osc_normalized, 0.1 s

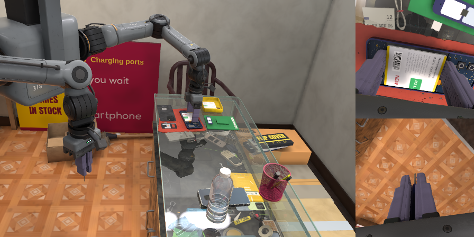R 439 -201 1109, 0 0 -100, -1 -100 0, 9. L 422 496 980, 0 0 -100, 71 -71 0, 79. Base. Camera 1005 -709 1723, -42 76 -50, 85 52 9

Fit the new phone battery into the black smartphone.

[0.000, 0.000, 0.000, 0.000, 0.000, 0.000, 1.00, 0.000, 0.000, 0.000, 0.000, 0.000, 0.000, -0.99, 0.000, 0.000, 0.000]
